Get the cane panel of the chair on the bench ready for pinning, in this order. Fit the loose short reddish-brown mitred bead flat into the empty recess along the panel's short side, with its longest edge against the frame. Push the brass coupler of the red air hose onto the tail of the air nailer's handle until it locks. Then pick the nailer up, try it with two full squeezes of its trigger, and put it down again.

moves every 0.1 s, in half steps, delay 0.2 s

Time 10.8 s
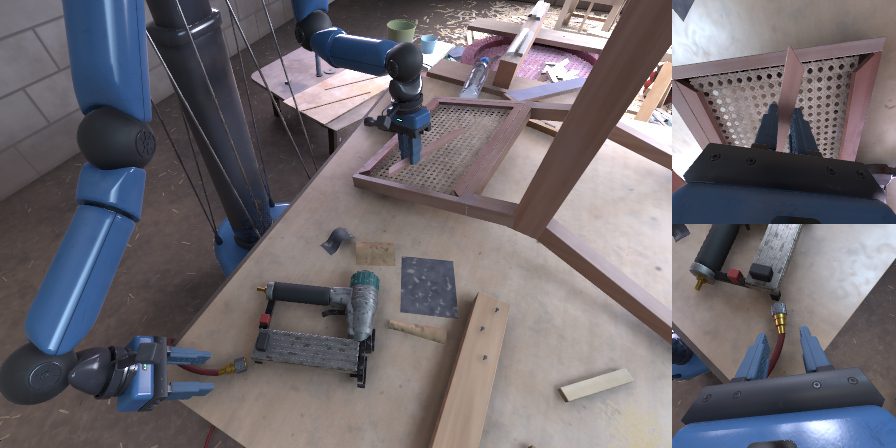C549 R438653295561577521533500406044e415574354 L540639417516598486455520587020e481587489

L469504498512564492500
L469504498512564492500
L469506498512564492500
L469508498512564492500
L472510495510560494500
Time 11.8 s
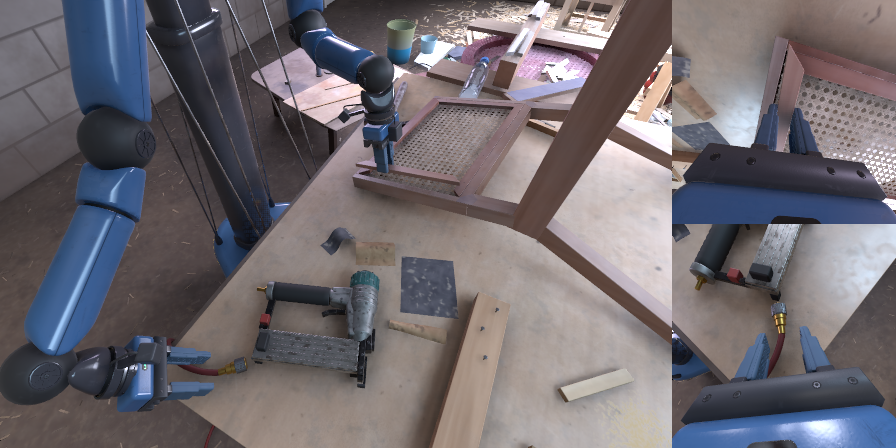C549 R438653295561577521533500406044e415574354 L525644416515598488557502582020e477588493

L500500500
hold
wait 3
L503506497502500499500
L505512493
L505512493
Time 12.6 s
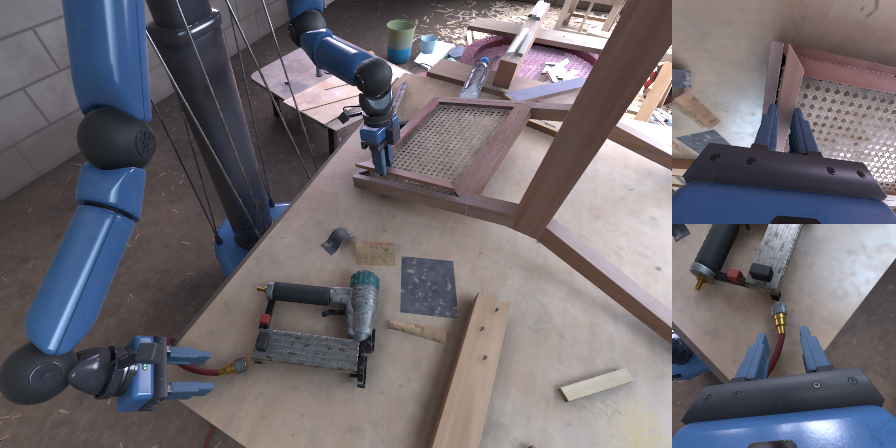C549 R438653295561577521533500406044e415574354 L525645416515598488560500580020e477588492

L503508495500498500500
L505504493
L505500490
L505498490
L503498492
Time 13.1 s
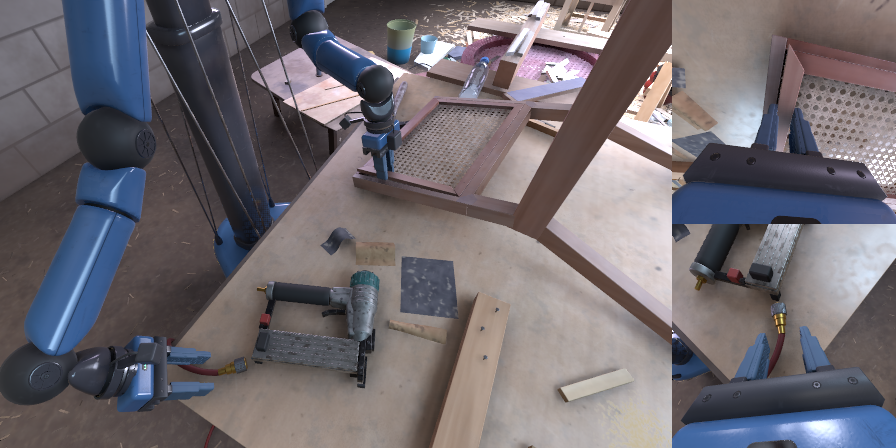C549 R438653295561577521533500406044e415574354 L526647413516598489559500581020e479587490

L502500493497500497500
L502502496496502495500
L500502497496500495500
R500500500 L500504497496500495500
hold
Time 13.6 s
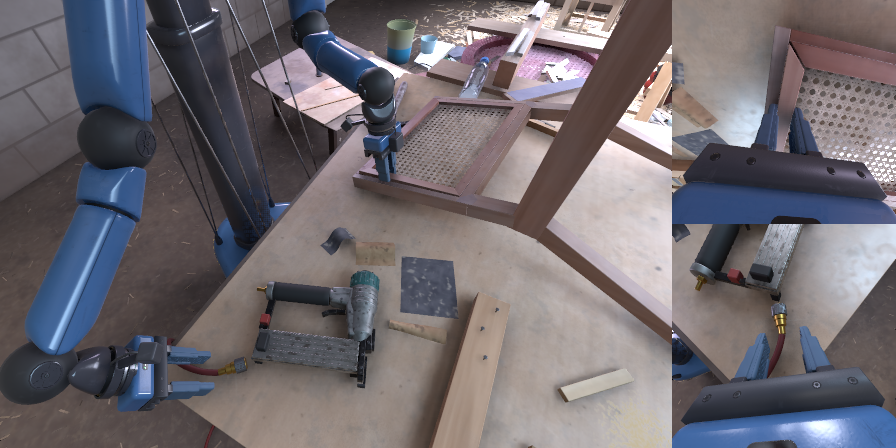C549 R438653295561577521533500406044e415574354 L527648412518598488559499580020e479587490

hold
hold
R500500500 L499500498497500500512
hold
hold
hold
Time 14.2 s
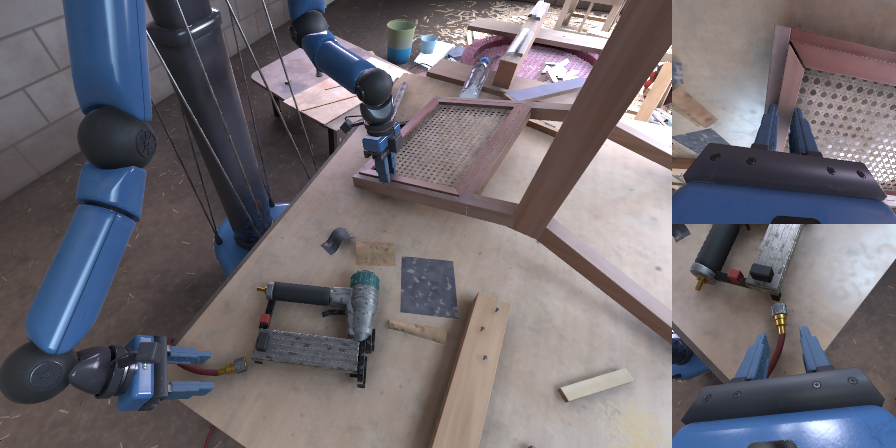C549 R438653295561577521533500406044e416574354 L527648412519597486559500580020e478587491

L499500498
hold
hold
hold
R518508511 L498492501
R536516519 L497480503
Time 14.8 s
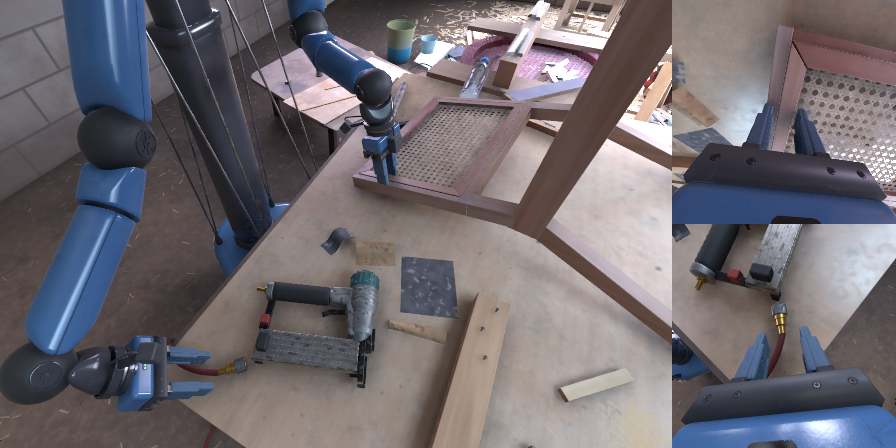C549 R438653295561577521533500406044e415574354 L527648412519597486559500580032e478587491

R534520518 L492458507
R522518510 L494440508500494506540
R514514507 L506442500494468527540
R508512503500500500460 L520456490489444545540
R506506500500500500460 L532470485487434554540
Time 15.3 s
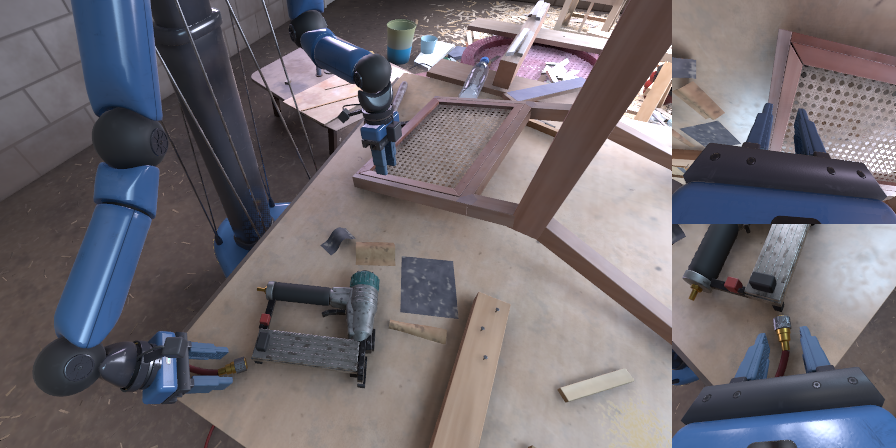C549 R445658299561577521533500406044e419576357 L526638413516598486555503583032e479587490

R503502500500500500460 L539482484488432559539
L545490484488432559500
R498498501500500500468 L549492486488434559500
L556484491488436559500
R500500500 L563472493488436562500
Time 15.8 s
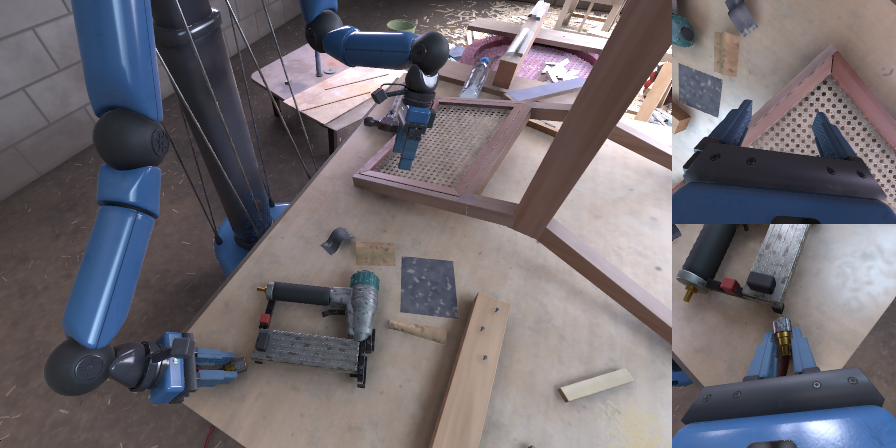C549 R446659299561577521533500406017e419576356 L536632409476593471486526595088e494584480

L570456497486438563500
L572442503488442562500
L563446508488454550500
L549458507491468538500
L524476503494484521500
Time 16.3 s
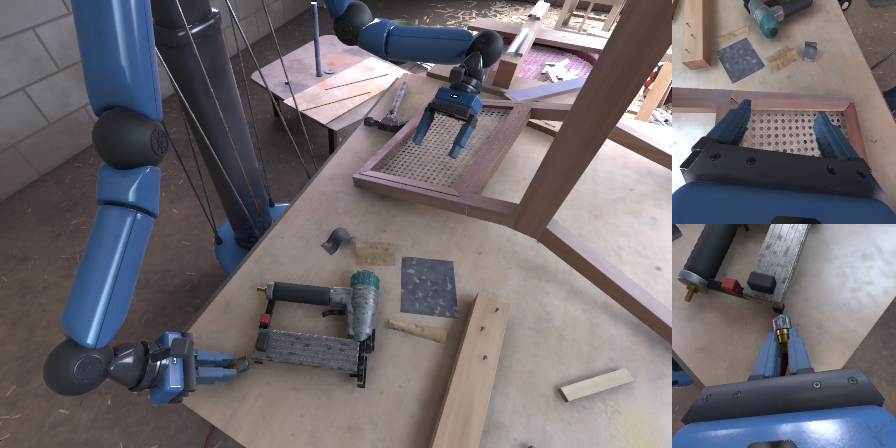C549 R446659299561577521533500406016e419576356 L555621408454565440425508566088e511579479

L506492500
hold
hold
hold
R491488502
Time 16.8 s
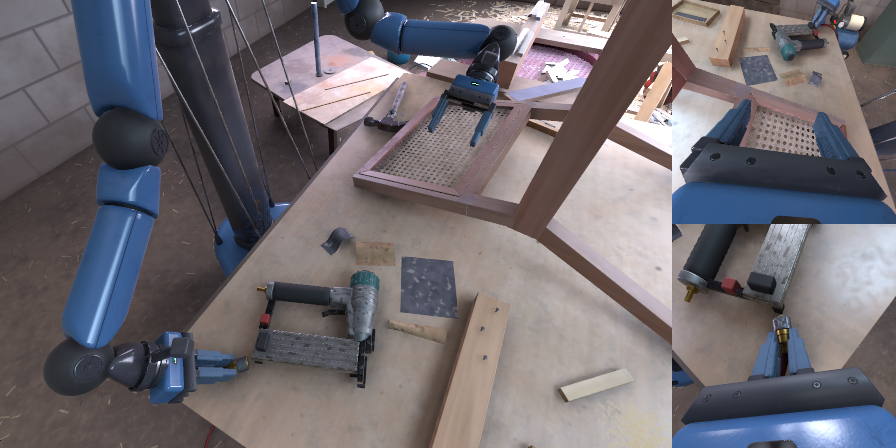C549 R446659299561576521533500406016e419576356 L559617409453557432418500557088e514578480

R481476506500502500500
R476472524506508500500
R473472545510514499500
R476482566514520501500
R483494581518526503500
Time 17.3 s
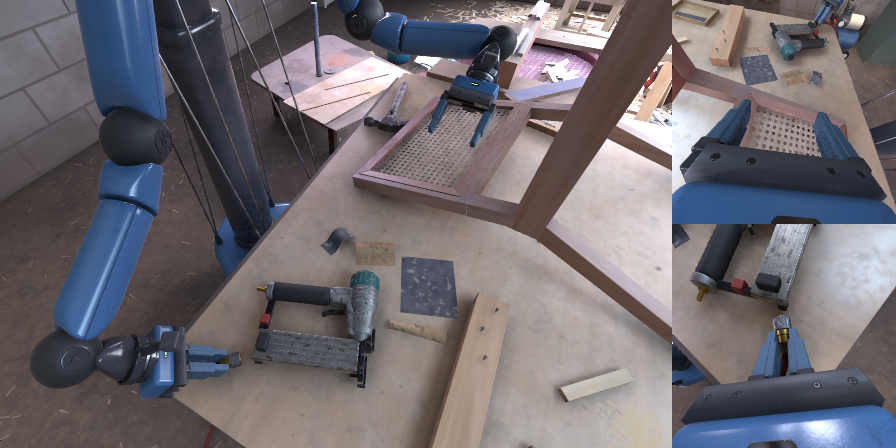C549 R441654303561576520529503404016e418580366 L559617409453557433418500557088e514578480

R489500587520528501500
R492502584520528501500
R493502580520526501500
R498502576520524501500
R507504568517522501500
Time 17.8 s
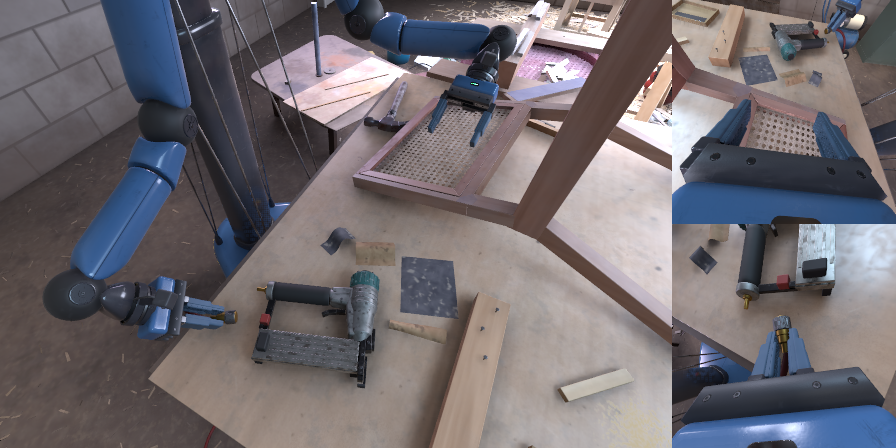C549 R437653325565574517504519402016e421587391 L559617409453557433418500557088e514578480

R516506555514520501500
R521506530508512501500
R521506508
R514504498
R509502498
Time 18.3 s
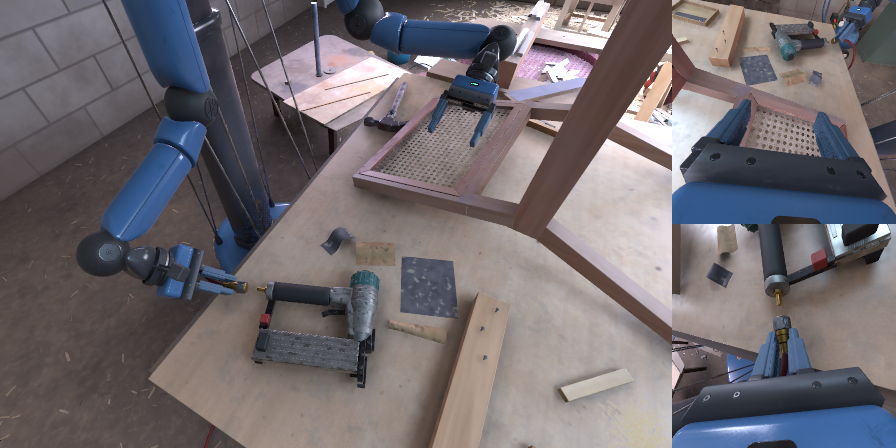C549 R441654339567573515487531406016e425588403 L559617409453557433418500557088e514578480

hold
hold
hold
hold
hold
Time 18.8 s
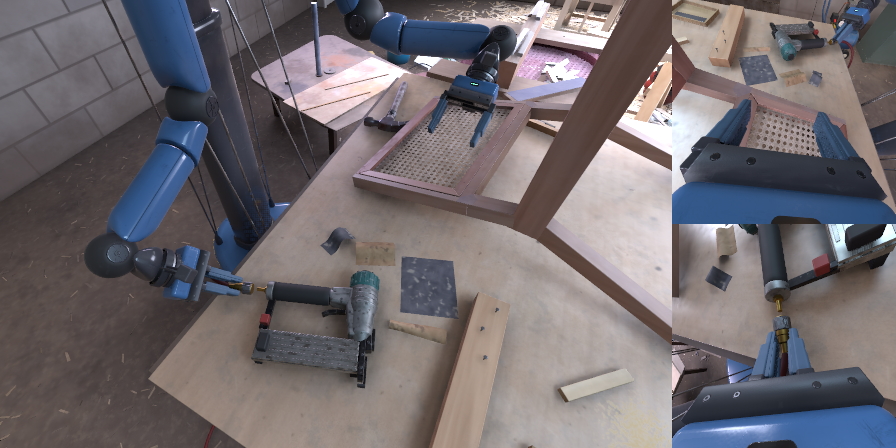C549 R442655338567573515488531406016e425588403 L559617409453557433418500557088e513578480

hold
hold
hold
R506500500502502499500
R513500499
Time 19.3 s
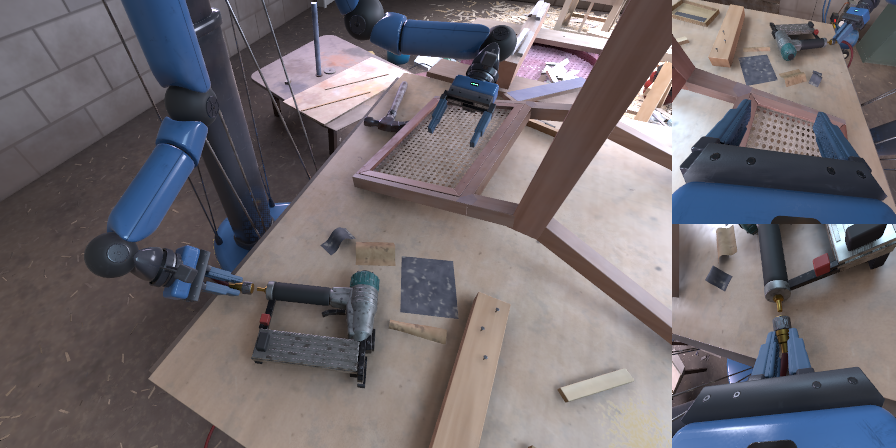C549 R442655338567573515488531406016e425588403 L559617409453557433418500557088e513578480

R516498500500500497500
R514498498
R514500498
R514500498
R513498499
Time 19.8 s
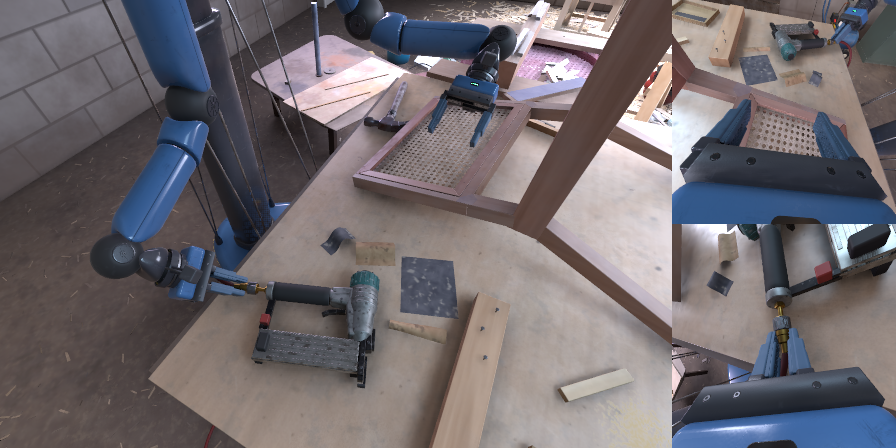C549 R446655338568572515488531406016e425588403 L559617409453557433418500557088e514578480

R511498498
R511498498
R510498499
hold
hold
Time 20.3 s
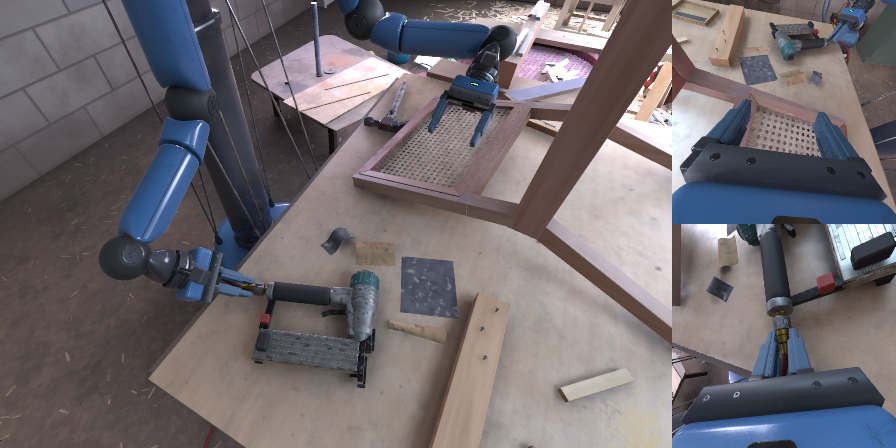C549 R449655338568572515487531406016e425588403 L559617409453557433418500557088e513578480

R500500500
R497500500
R496500501
R493500501
hold
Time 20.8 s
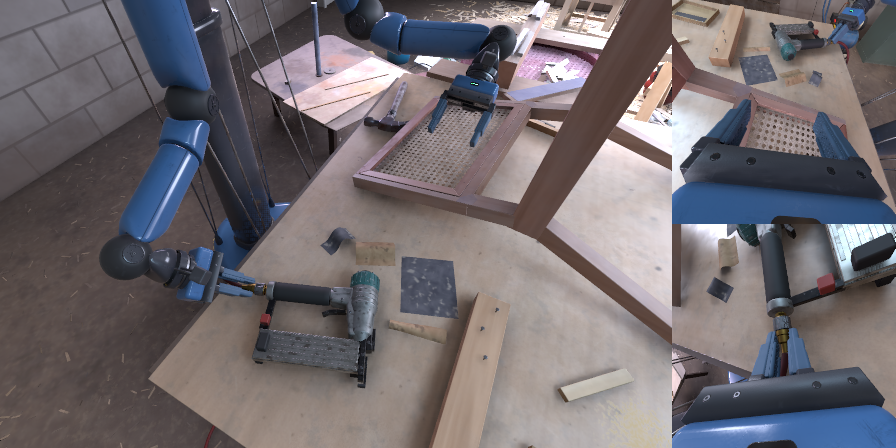C549 R449655338568572515487531406016e425588403 L559617409453557433418500557088e514578480

hold
L498498501
hold
hold
R498498501500500500500
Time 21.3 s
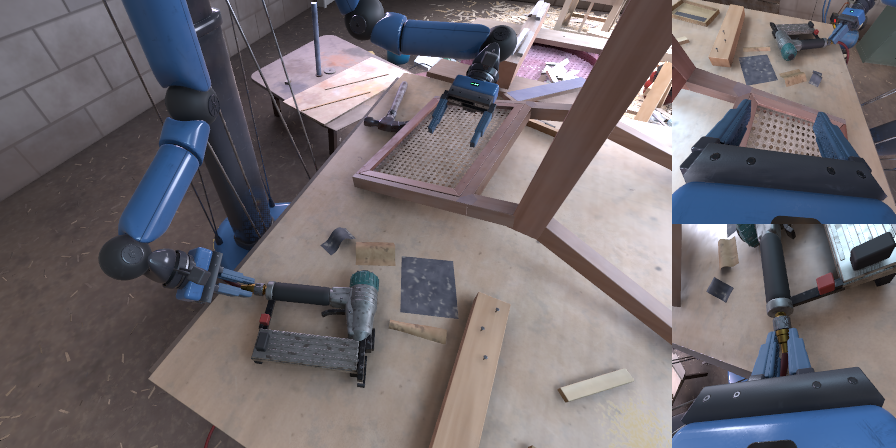C549 R449655338569571514487531406016e425588403 L559617409453557433418500557088e514578480

hold
hold
L500500500
hold
R500498500500500500500
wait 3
R500500500500500500528
hold
hold
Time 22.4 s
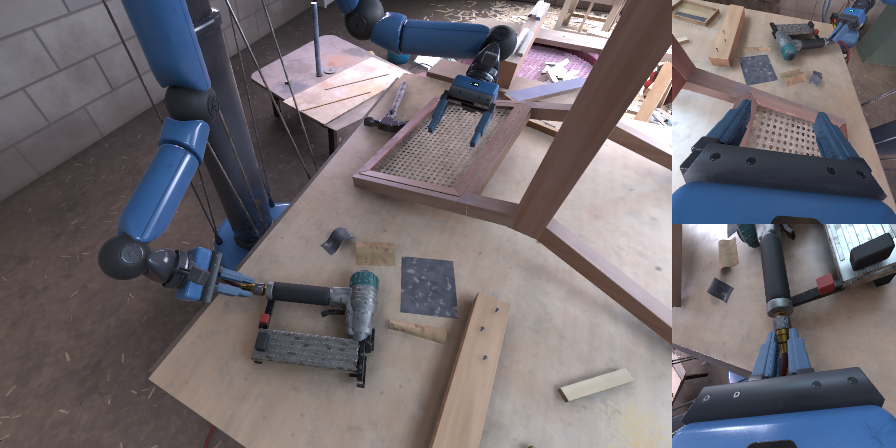C549 R449655338569571514487531406016e425588403 L559617409453557433418500557088e514578480

hold
hold
hold
hold
hold
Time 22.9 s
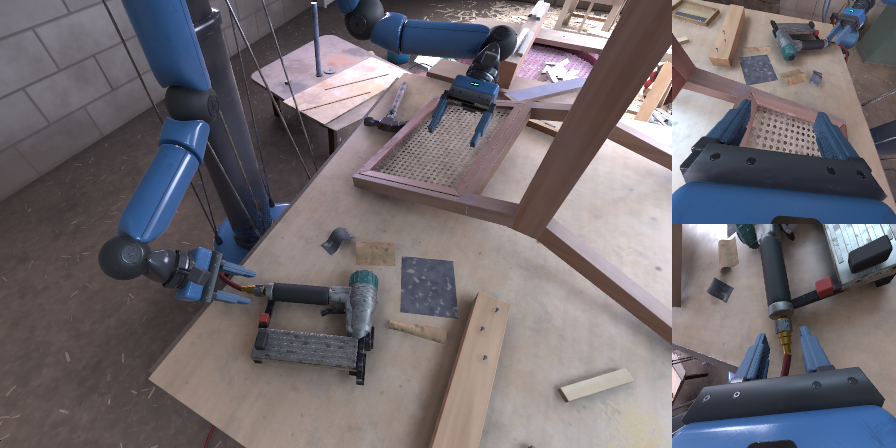C549 R449655337569571514487531406044e425588403 L559617409453557433418500557088e514578480

R496488501500500500514
R496474501
R508466501497500497500
R526464496495502491500
R553478491488504481500
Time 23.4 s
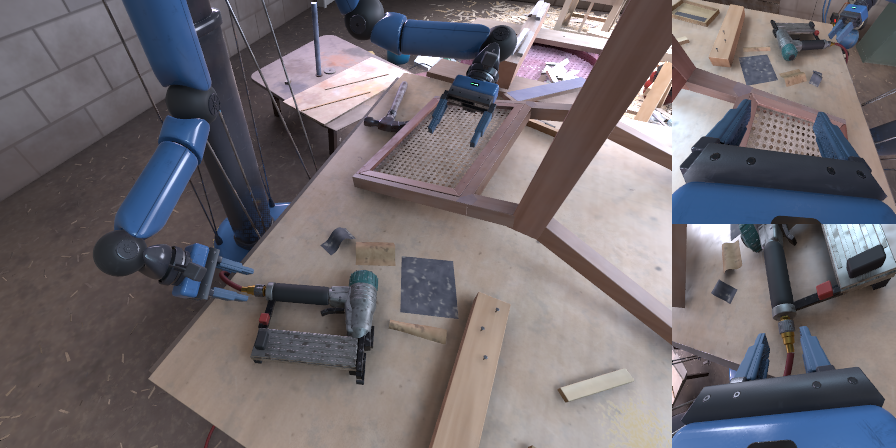C549 R449650338569571514487530406047e425588405 L559617409453557433418500557088e514578480

R576496486485506474500
R582506487485508474500
R576508486487506479500
R560506490492504488500
R542504493
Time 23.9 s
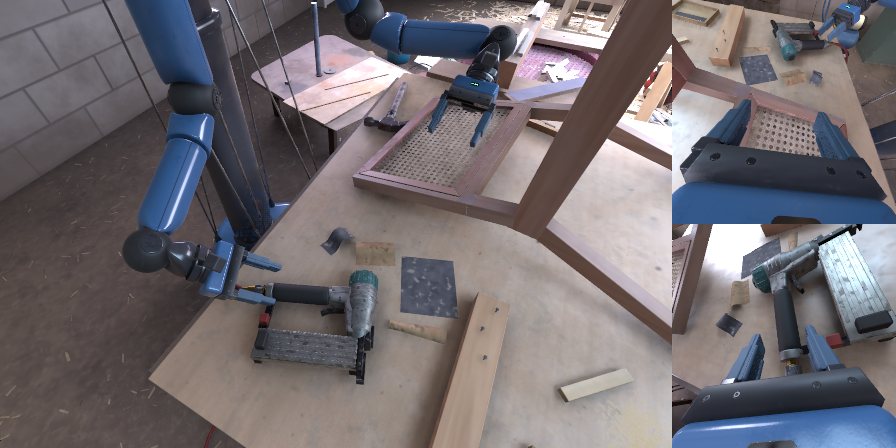C549 R468649334582557502488522403058e425587408 L559617409453557433418500557088e514578480

R523504496
R510502496
R504500499
hold
hold
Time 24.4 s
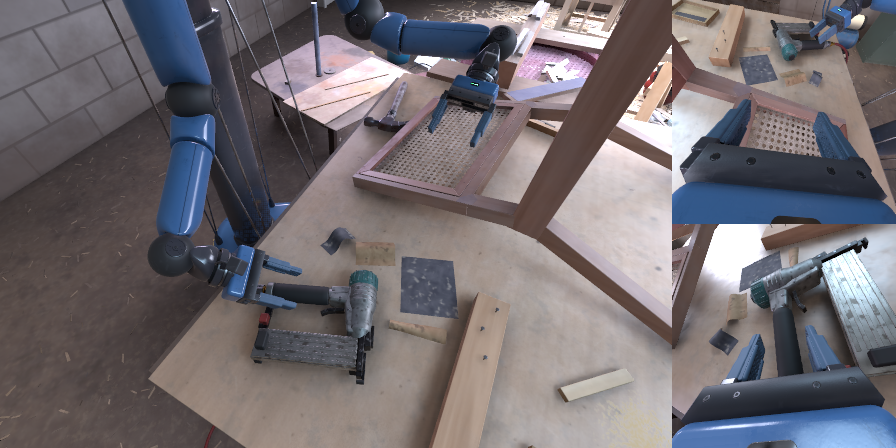C549 R474649333583555501487521403058e424587407 L559617409453557433418500557088e514578480

hold
R517514504490498501500
R535526506482498500500
R535526506487498501500
R525518502494500500500
R518510500
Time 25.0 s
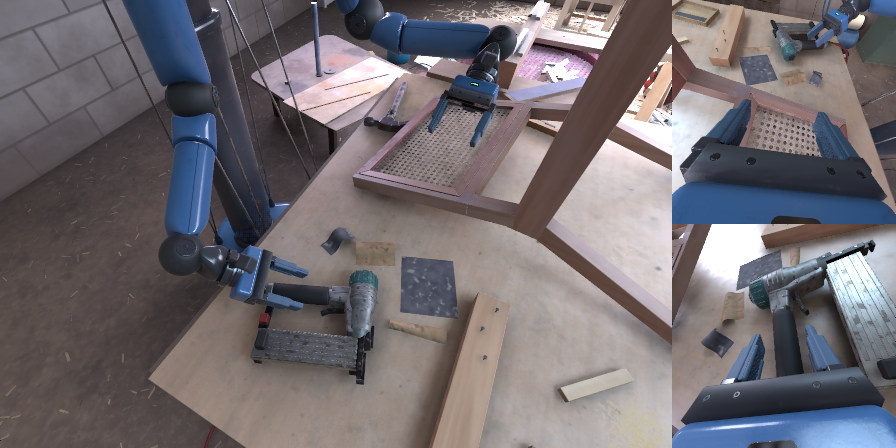C549 R479653334583555497489513401058e424587408 L559617409453557433418500557088e514578480

R511506498
R506504500
hold
hold
R500500500500500500460 L500500500
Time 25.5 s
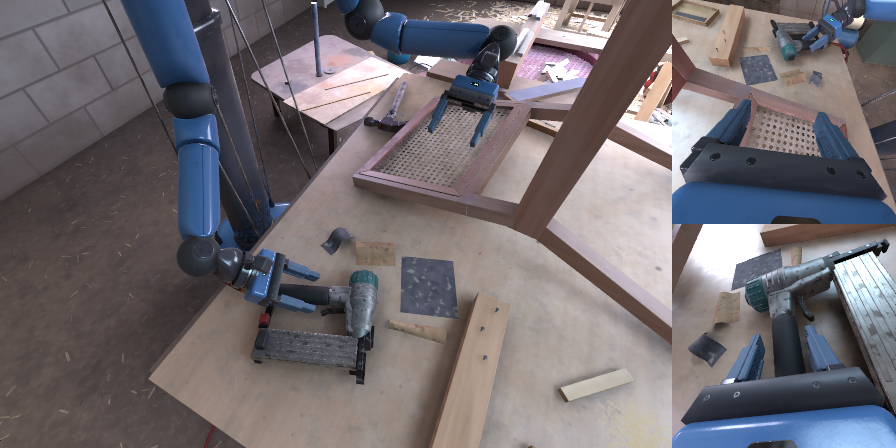C549 R483655334583555496488511401058e423587407 L559617409453557433418500557088e514578480

R500500500500500500460
R500500500500500500460
hold
R503500500500500500460
R501500502500500500461
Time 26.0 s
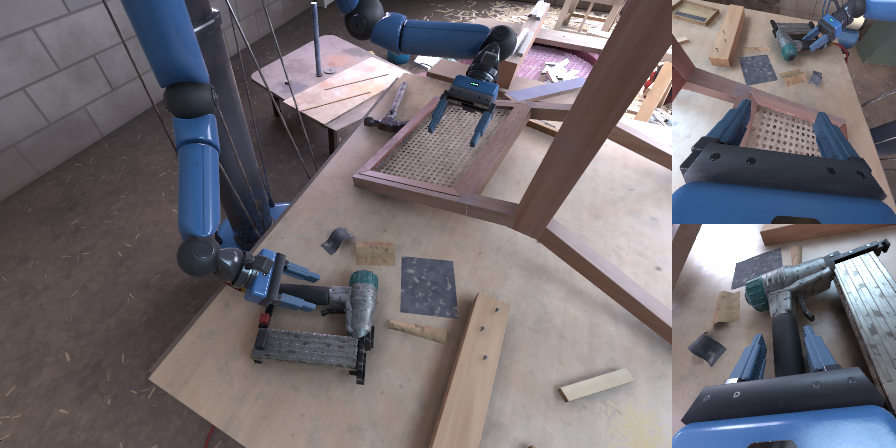C549 R483656334583556496488511401039e423587407 L559617409453557433418500557088e514578480

R501500502
hold
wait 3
R501492502507498496500 L491498489497502505500
R501482502514498495500 L479498476494502511500
R500470500522498494500 L467498465492504518500
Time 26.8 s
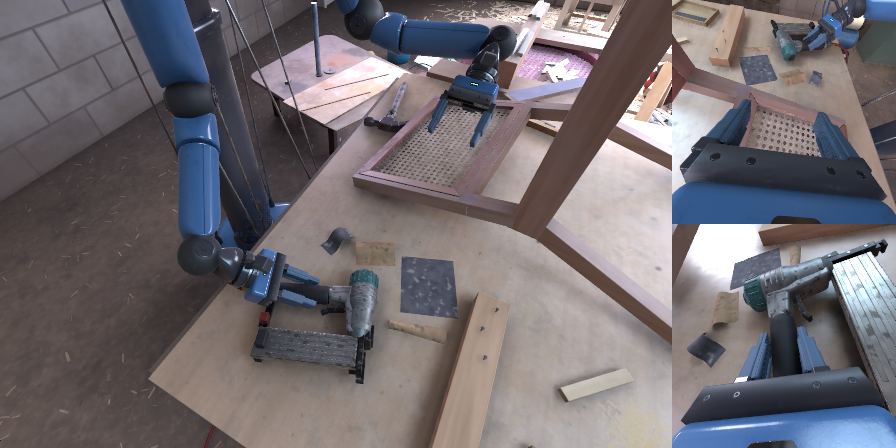C549 R483655334583556496487512401038e423587407 L559617409453556432418500557088e514578480

R502456499525498489500 L457496458491504524500
R500444500528498486500 L455492457490504525500
R501440502531498484500 L453492459490504525500
R505438506531496481500 L455492457491504526500
R509434511528494478500 L454492460491502526500
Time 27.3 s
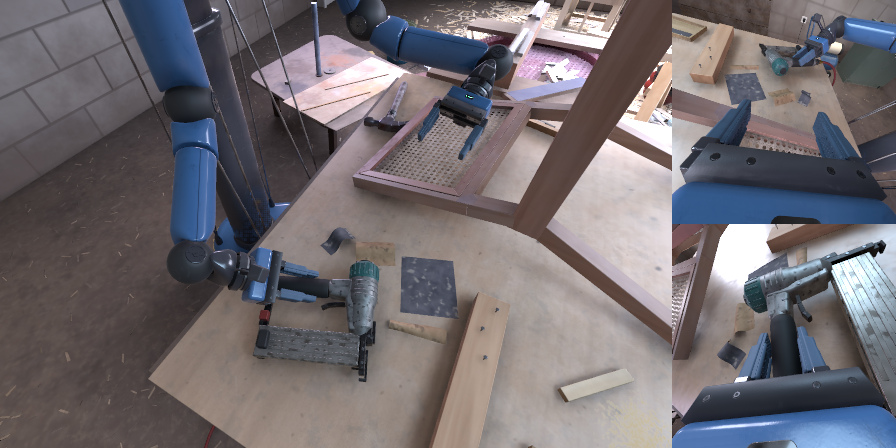C549 R483647334585552512491537407038e424588401 L549616398440540431422488561088e514576475

R513430518529492472500 L454490460493502528500
R520424525530490468500 L454490460494502529500
R526424536528488465500 L453490462495500528500
R533428543527484461500 L451490463497500530500
R536432551525482459500 L454490463497500530500
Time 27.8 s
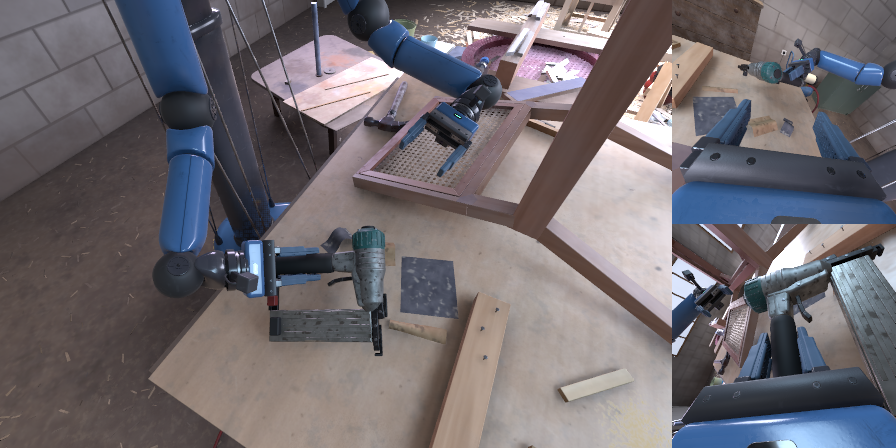C549 R487629339592525532509564424038e425588396 L536614386431518430428472564088e515574469

R540440555522482459500 L456490462498498531500
R544452560520482459500 L454490463499498533500
R544460560517482459500 L456490465499498533500
R536472551512484465500 L464492471501498526500
R525484537507490472500 L474496480503498519500
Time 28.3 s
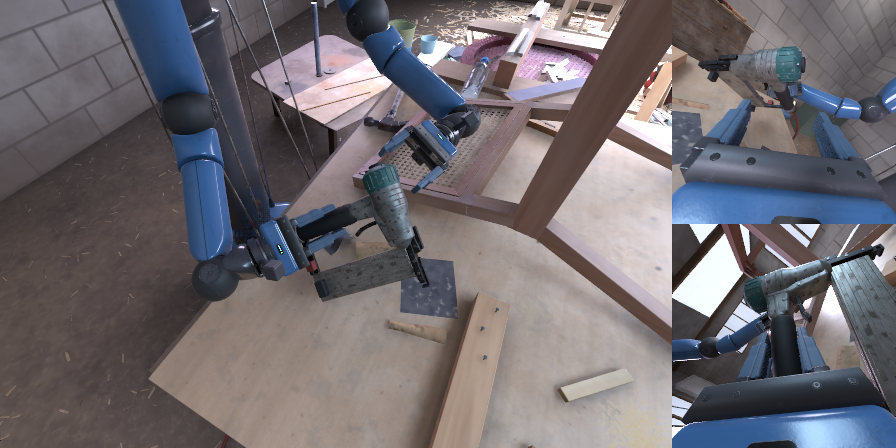C549 R499615354585483549546570445038e427587392 L523611375429495429439453564088e514571461

R514490522503496482500 L485496489502498511500
R508492512502498490500 L492498497500500506500
L496498501
R501492504499500493500
hold
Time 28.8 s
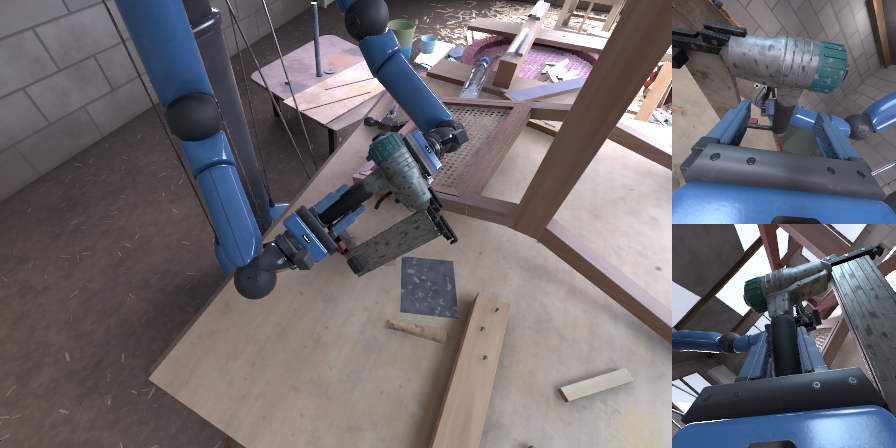C549 R504612361578467554560565453038e430587389 L518611370431487429446444563088e514570457

hold
hold
hold
hold
L497498503
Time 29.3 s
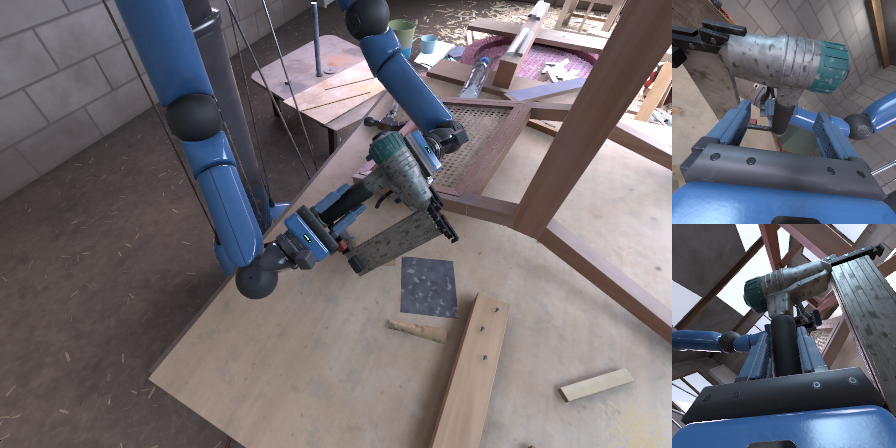C549 R504612361578467554560564452038e430587389 L518610370431487429446444563088e514570458

hold
L497498503
hold
hold
hold
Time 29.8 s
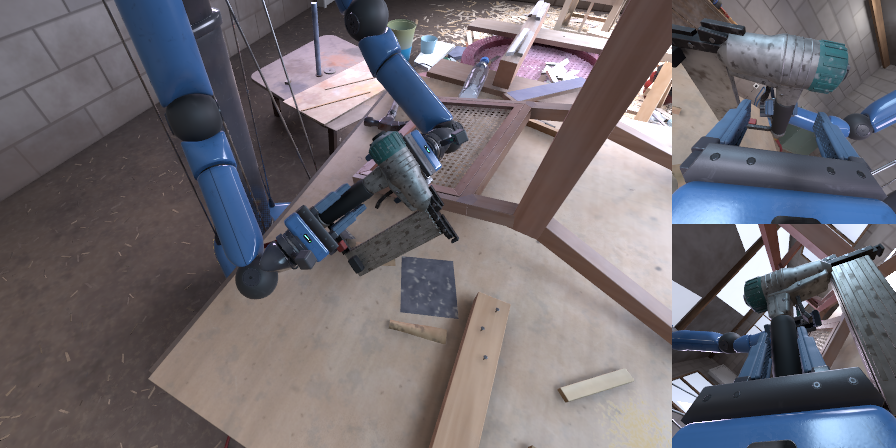C549 R504612361578467554560564452038e430587389 L518610370431487429446444563088e513571458

hold
L488496492501498502500
L477494480503498503500
L469494474
L468492470500498503500
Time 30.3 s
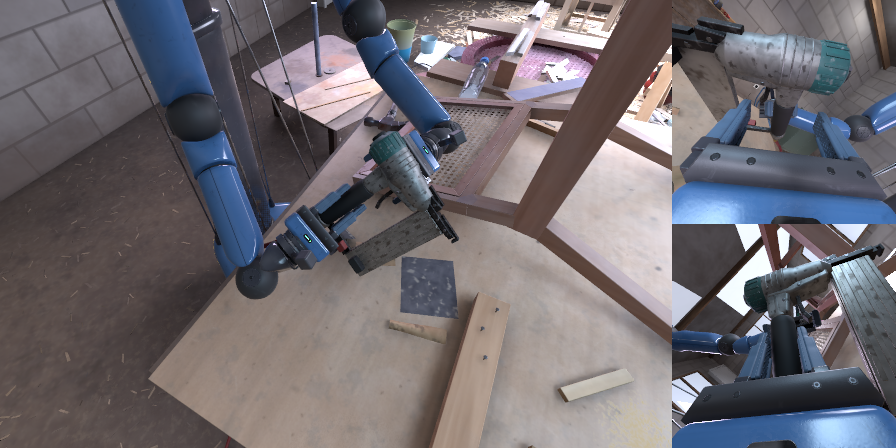C549 R504612361578467554560564452038e430587389 L516610368432487428446443562088e511572458

L471494473
L477494480501500502500
L484494485
L488496489
hold
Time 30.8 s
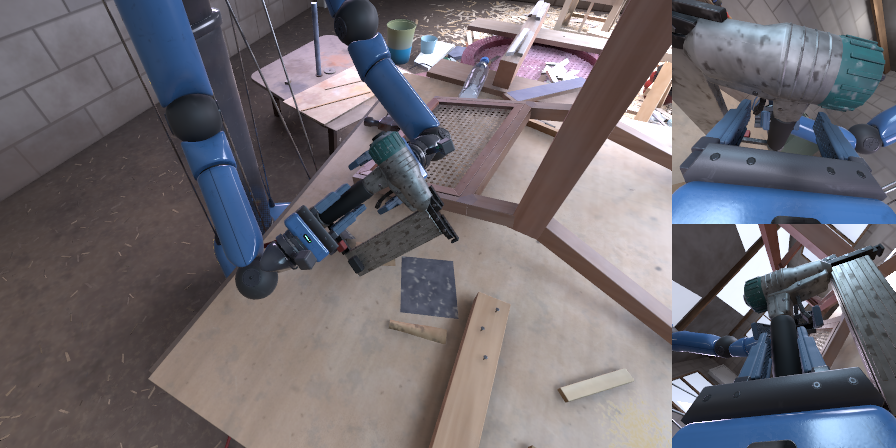C549 R504612361578467554560564452038e430587389 L509609361433486427447441561088e507572456

hold
L498498501499500498460
L498498501499500498460
L498498501500500500460
hold
L498498504500500500460
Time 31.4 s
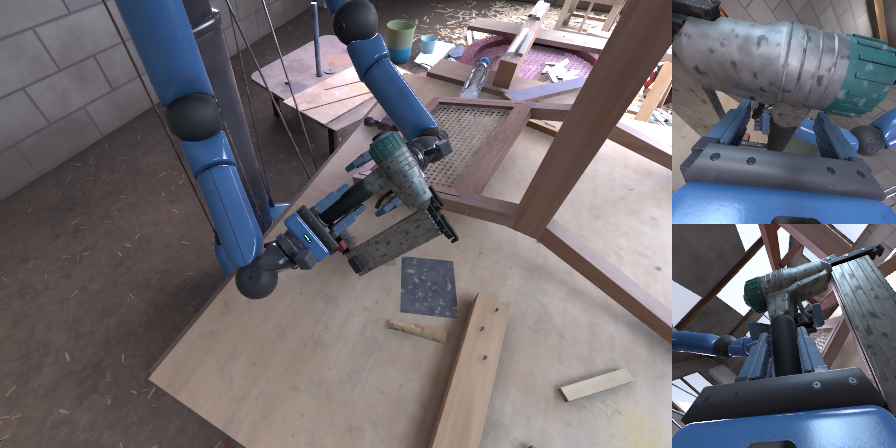C549 R504612361578467554560564452038e430587389 L508608360433486427446442561084e507572455

L498496504500500500460
L498496504498500501490
L498496504498502501490
L498496504500502500490
hold
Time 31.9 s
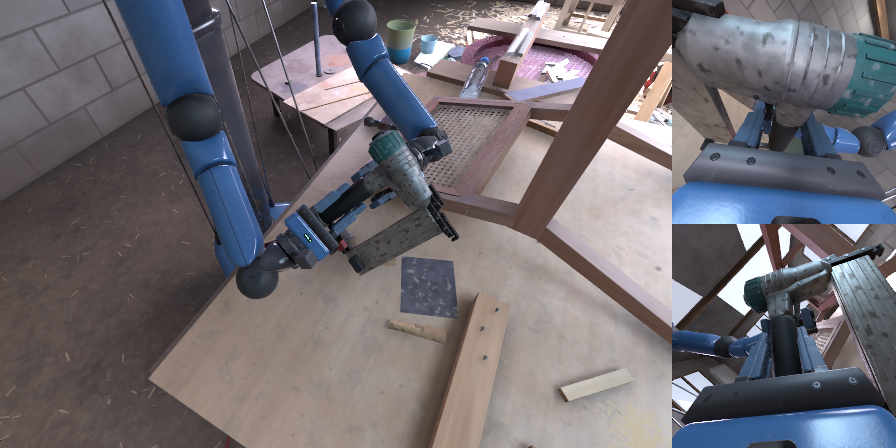C549 R504612361577467554560564452038e430587390 L508609360433486427446441560050e507572456

hold
hold
L498498501500500500500
hold
hold
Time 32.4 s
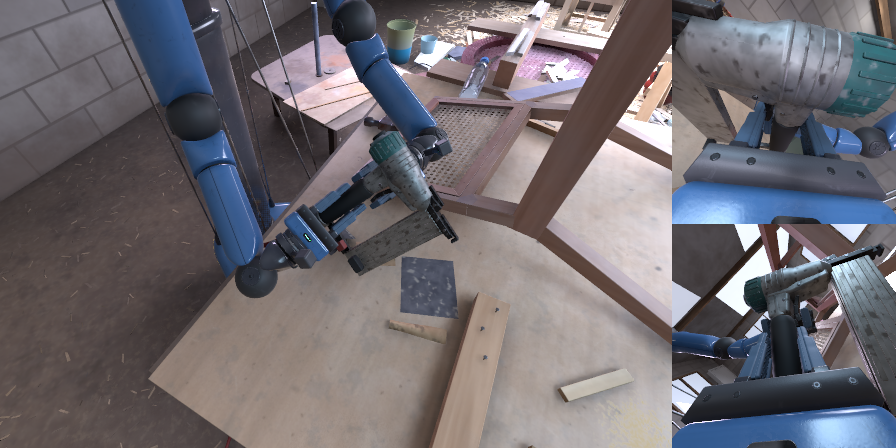C549 R504612361578468554560564452038e430587390 L508609360434488426444442559049e506573457

hold
L498498504498502501537
hold
hold
hold
L495496504
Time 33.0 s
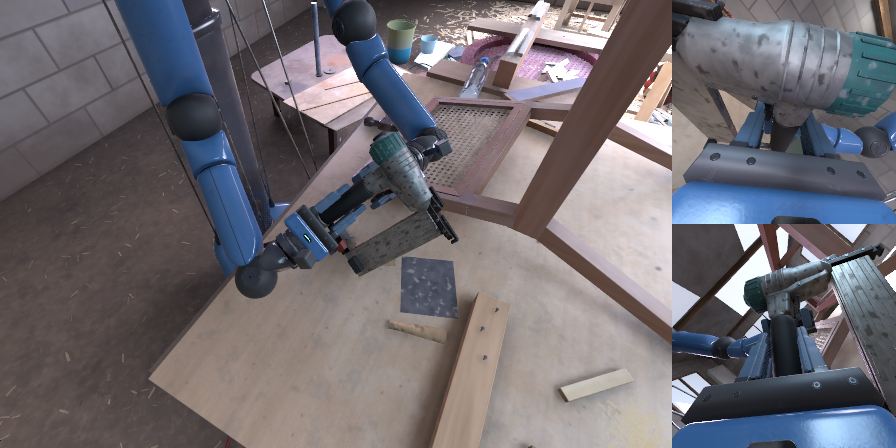C549 R504612361577467554560564453038e430587390 L509609360434488426444442559062e507572456

hold
L498496501500500500500
hold
hold
L498500501500500500460
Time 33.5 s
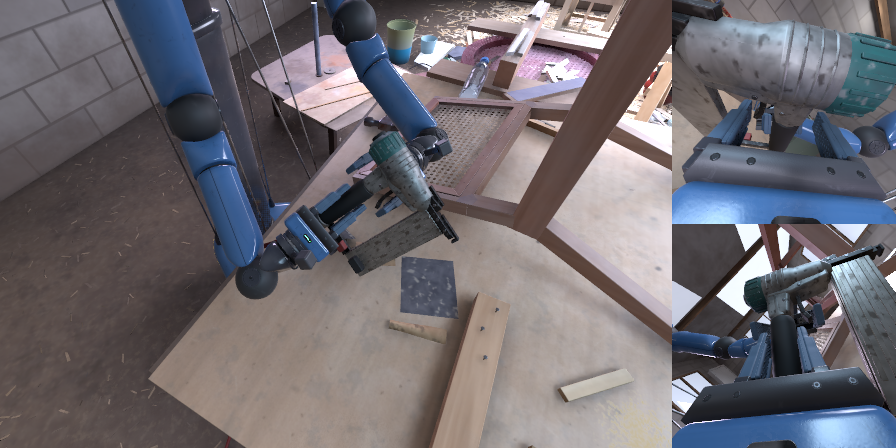C549 R504612361578467554560564452038e430587389 L508609360434487426445442560086e506573456

L498500501500500500460
L498498501500500500460
L500498503500500500460
L498496504500500500460
L498496504499500498490
L498496504500502500490
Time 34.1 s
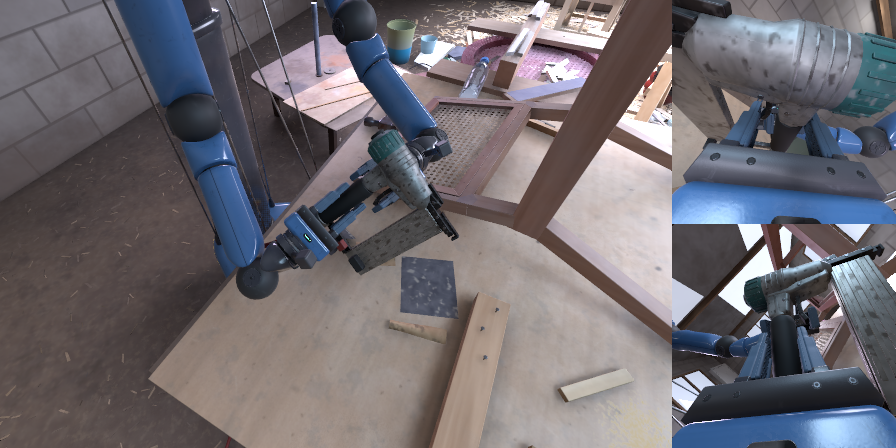C549 R504612361577467554560564452038e430587390 L508609360434488426445442560050e506573457

L498496501498500501490
L498496501498500501490
hold
hold
hold
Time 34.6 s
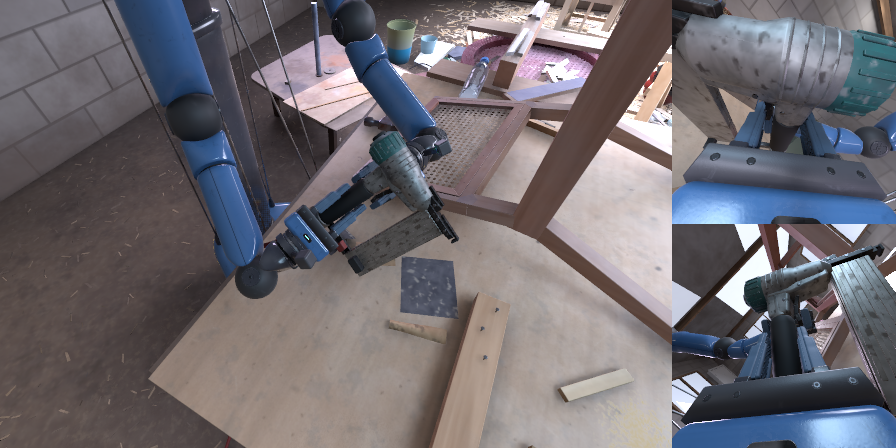C549 R504612361578467554560564452038e430587390 L508609360434488426444442559049e506573457

hold
hold
R497492503501498492500 L498496504498502501539
hold
R497492503501498492500
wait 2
R500492503
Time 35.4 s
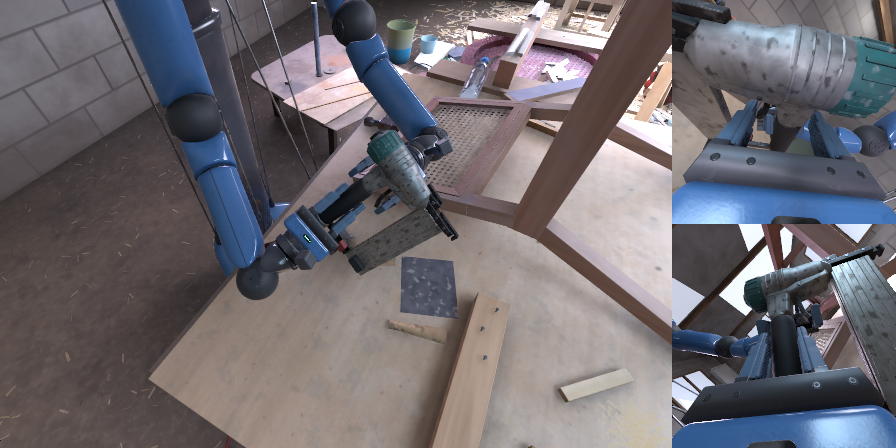C549 R504612361577466554561564453038e430587389 L509609360433488426445442560088e506573456

hold
L504498510498502501500
L513498521
L524500530
R498492501 L530504537
R488494489496506501500 L535500543
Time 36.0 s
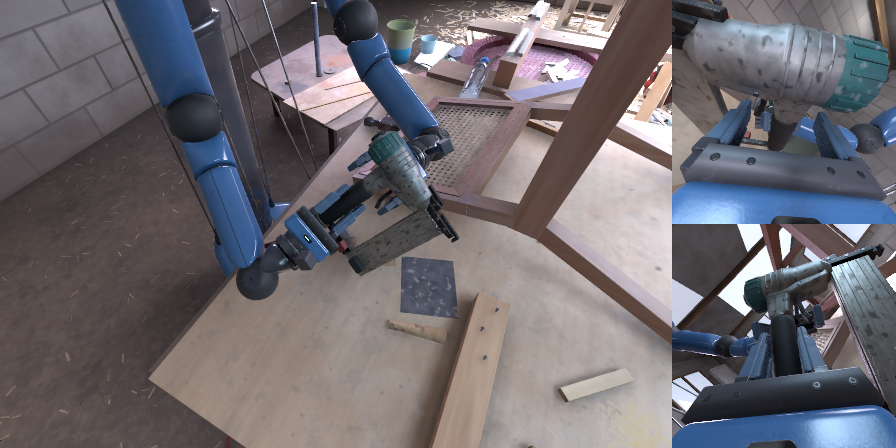C549 R504612361577466554561564453038e430587389 L511609363433486427446442561088e508573458

R475498471491512511500 L540494545
R459510451486518520500 L541484549
R447522437481522530500 L542476551
R446534436475522535500 L542472551
R450548440472522535500 L542472548
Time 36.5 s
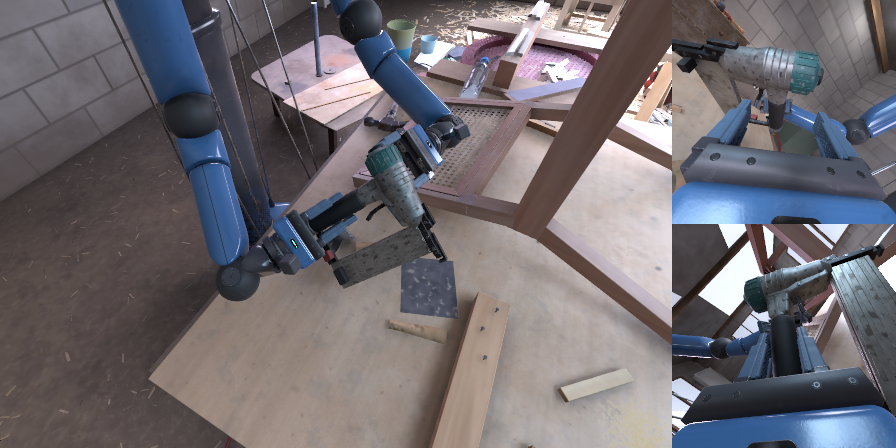C549 R497616352587485548544568441038e426587393 L522607375433487427446442561088e510575465

R459558448470520532500 L536478541
R467564457467518529500 L526484533
R474564467466514525500 L514490519
R479560476466510522500 L504494507498500501500
R485554486465508518500 L498496501
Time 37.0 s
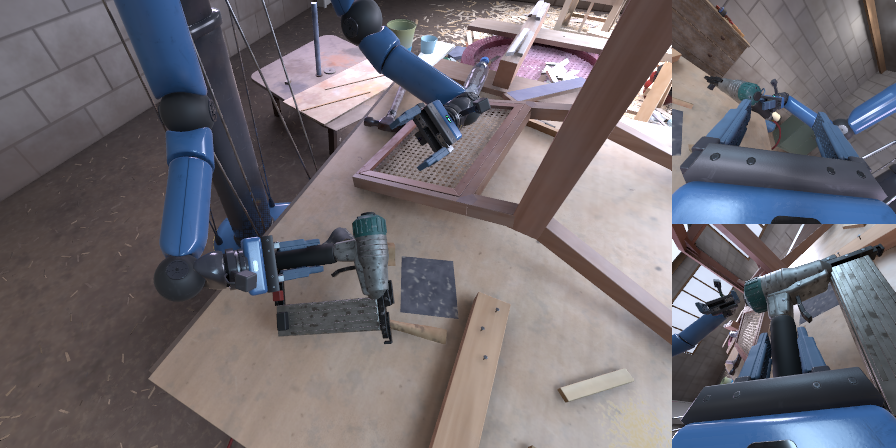C549 R485633337591530527506557418038e425588396 L532602386433487427446442561088e512576471

R491548492464506513500
R494542500467502508500
R497532500470502502500
R498528501472502501500
R498524501473502500500
